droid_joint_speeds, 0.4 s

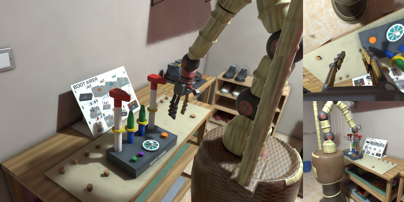R joints 16 -12 37 125 2 22 -1, 384 -97 168, 13 -2 -99, 30 95 2, 60. Torso joints 252. Camera -84 816 741, 51 -73 -45, -80 -60 6

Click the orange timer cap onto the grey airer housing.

[0.24, -0.06, -0.04, 0.03, 0.05, 0.07, -0.16, 0.54, 0.000]
